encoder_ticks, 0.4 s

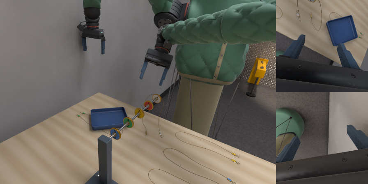R joints 143 15 106 143 -108 -34 -141, 200 -629 185, 0 0 -100, 0 -100 0, 110. L joints 98 -5 -102 133 -121 99 -32, 402 -216 172, 59 -8 -80, 9 -98 17, 75. Torso joints 654. Camera 1076 -40 473, -84 -29 -47, -36 93 7
3675,2216,3254,3677,821,1667,448,110,3168,1989,885,3561,672,3180,1682,75,654

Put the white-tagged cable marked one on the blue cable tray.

3675,2216,3254,3678,821,1667,448,110,3175,2044,841,3611,609,3161,1678,28,654
